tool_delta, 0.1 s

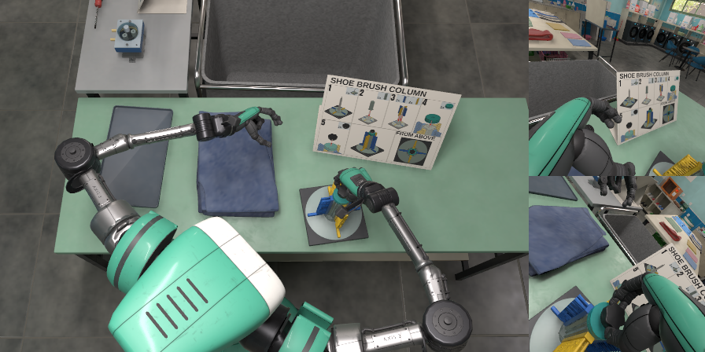R 248 1299 454, 1 100 0, -40 0 92, 28, tips 13 26 124, 24 69 125, 6 68 125, -10 41 56, -21 41 51. L 35 1239 617, 73 63 -27, -35 0 -94, 60, tips 15 -9 124, 24 -84 125, 6 -84 125, -10 -40 66, -22 -39 60. Base. Camera 1531, 1 93 36, 100 -1 0

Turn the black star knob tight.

R502500500500500535485t507533487i498483495m499486494r500502499l500501499 L500500500500500500501t500501500m500499500l500500500 B500500500
